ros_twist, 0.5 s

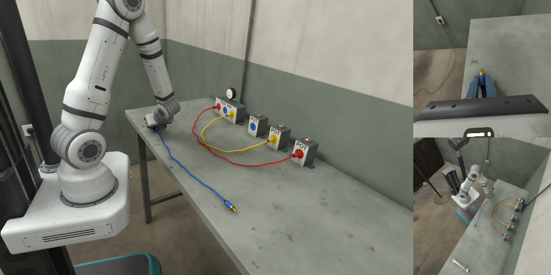R 276 353 26, -24 71 -67, 95 33 1, 14. Base. Camera 242 -630 494, 25 85 -47, 97 -26 5

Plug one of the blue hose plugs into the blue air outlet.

twist: {linear: {x: 0.162, y: 0.043, z: 0.089}, angular: {x: -0.22, y: -0.14, z: -0.73}}
gripper: {position: 0.000}
cmd_vel: {linear: {x: 0.000, y: 0.000}, angular: {z: 0.000}}
